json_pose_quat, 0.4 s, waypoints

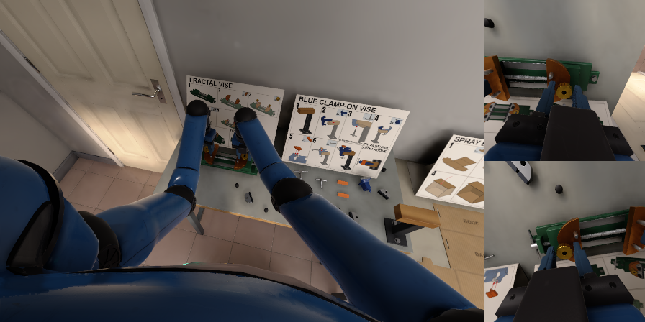R 584 115 982, 0 0 -100, 0 100 0, 36. L 584 285 982, 0 0 -100, 13 99 0, 36. Base. Camera 98 16 1716, 53 12 -84, 22 -97 0
{"right": {"position": [0.584, 0.115, 0.982], "rotation": [0.001, -0.002, -1.000, 0.001], "gripper": 0.036}, "left": {"position": [0.584, 0.285, 0.982], "rotation": [0.001, 0.063, 0.998, 0.002], "gripper": 0.036}, "base": [0.000, 0.000, 0.000]}

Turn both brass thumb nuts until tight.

{"right": {"position": [0.585, 0.115, 0.982], "rotation": [0.001, -0.003, -1.000, 0.001], "gripper": 0.000}, "left": {"rotation": [0.001, 0.064, 0.998, 0.002], "gripper": 0.000}}
